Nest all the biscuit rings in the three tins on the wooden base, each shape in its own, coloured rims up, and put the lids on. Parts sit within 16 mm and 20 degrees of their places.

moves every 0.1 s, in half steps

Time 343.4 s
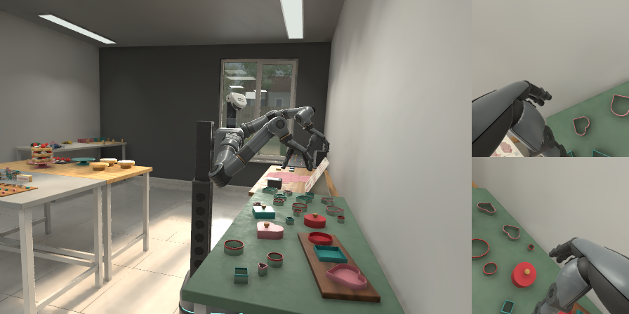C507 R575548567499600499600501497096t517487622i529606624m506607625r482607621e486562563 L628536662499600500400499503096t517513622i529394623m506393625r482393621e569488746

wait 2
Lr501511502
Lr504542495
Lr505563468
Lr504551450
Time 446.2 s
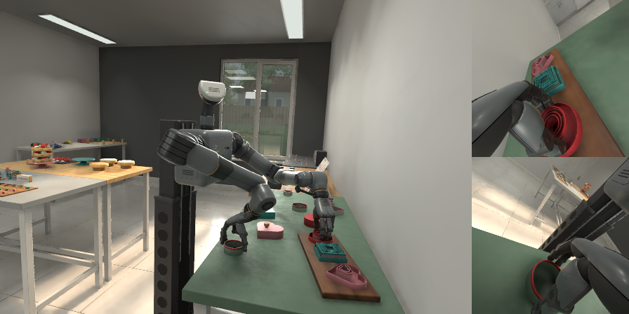C507 R504610488499600500422500562077t517500624i528593625m506594625r487540567e459519443 L591606511500600500490500599059t517492624i527417625m506415625r487459561e559568618

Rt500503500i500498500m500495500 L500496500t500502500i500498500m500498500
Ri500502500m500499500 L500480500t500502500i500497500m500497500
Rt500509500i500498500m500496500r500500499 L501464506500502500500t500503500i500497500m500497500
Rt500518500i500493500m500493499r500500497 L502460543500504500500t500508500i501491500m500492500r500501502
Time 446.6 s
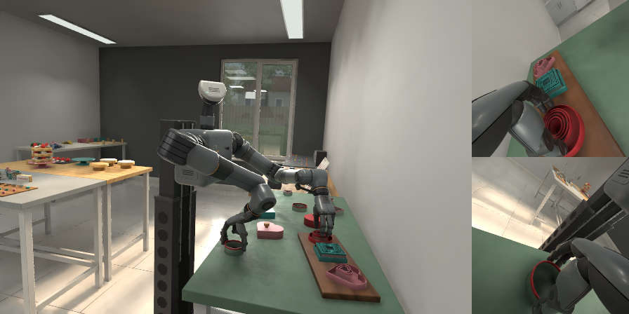C507 R504610488499600500422500562070t517504624i528591625m506591625r487540566e459519443 L591602512500600500490500600065t517494624i527414625m506413625r487459561e559566619

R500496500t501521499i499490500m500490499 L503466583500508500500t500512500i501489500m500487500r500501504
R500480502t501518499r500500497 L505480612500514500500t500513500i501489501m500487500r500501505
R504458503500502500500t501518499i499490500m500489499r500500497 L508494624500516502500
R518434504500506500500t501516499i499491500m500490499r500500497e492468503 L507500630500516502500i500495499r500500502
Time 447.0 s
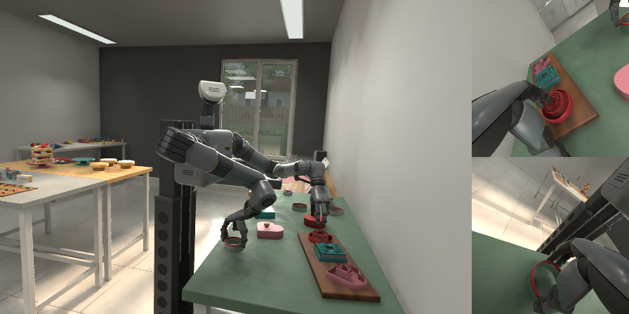C507 R505606488499600500422500563067t517506624i527589625m506590625r487540563e457517443 L592597533500600500499500600093t517509623i528400625m506398625r487460565e557564637

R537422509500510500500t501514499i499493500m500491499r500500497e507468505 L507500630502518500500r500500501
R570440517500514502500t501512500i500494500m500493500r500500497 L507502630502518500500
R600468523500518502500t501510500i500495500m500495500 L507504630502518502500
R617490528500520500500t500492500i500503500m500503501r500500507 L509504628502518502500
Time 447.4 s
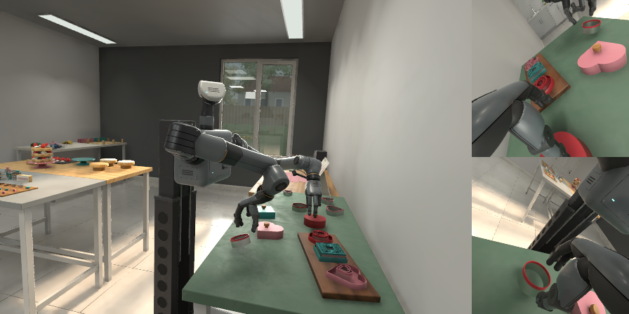C507 R519593491499600500429500570051t517516624i527584625m506584624r487540559e466514444 L593597562501600499512500599093t517509623i528401626m506398625r487460566e549559658

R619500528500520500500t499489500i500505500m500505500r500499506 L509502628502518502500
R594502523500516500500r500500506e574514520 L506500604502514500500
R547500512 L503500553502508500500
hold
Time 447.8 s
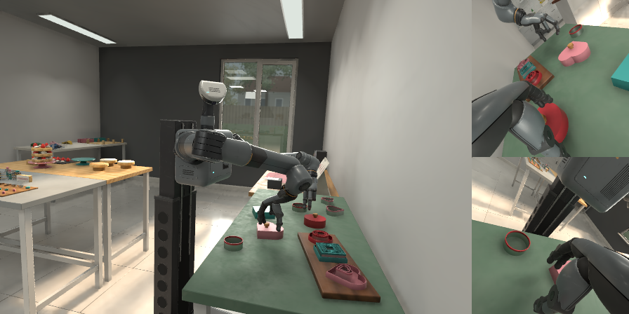C507 R538593496498600500437499578066t517506624i527588625m506588624r487540566e481517448 L594597582501600500521500598093t517509623i528402626m506398625r487460566e541553669

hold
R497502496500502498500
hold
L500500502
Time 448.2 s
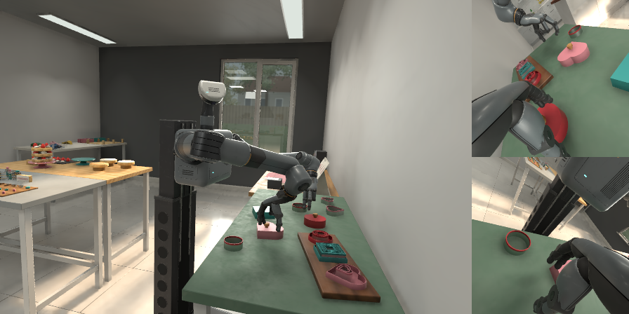C507 R538593496499600500438499578067t516505624i527588625m506589624r487540566e480517448 L594597582500600500522500598093t517509623i528402626m506398625r487460566e542553669

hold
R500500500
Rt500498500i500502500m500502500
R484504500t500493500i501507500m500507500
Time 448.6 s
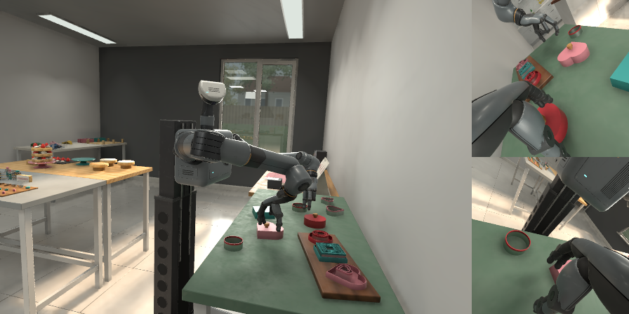C507 R538593496499600500438500578069t516504624i527590625m506590624r487540566e480517447 L594597582500600500522500598093t517509623i528402626m506398625r487460566e542553669

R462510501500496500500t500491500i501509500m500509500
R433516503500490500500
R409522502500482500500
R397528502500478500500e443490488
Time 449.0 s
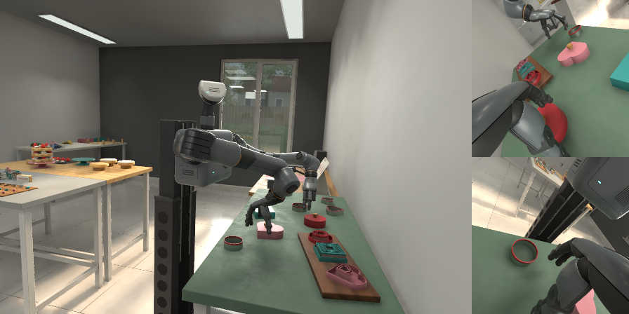C507 R525597496500600500432500573085t516496624i528598625m506598624r487540566e472517445 L594597582500600500522500598093t517509623i528402626m506398625r487460566e542553669

R395528504502476500500
R411522504502480500500
R435518503500488502500
R464512501
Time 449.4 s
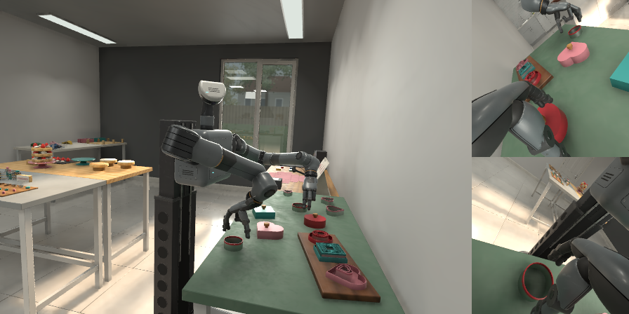C507 R505602497500600500422500563085t516496624i528598625m506598624r487540566e461515444 L594597582500600500522500598093t517509623i528402626m506398625r487460566e542553669

hold
R498500500
hold
R500500500
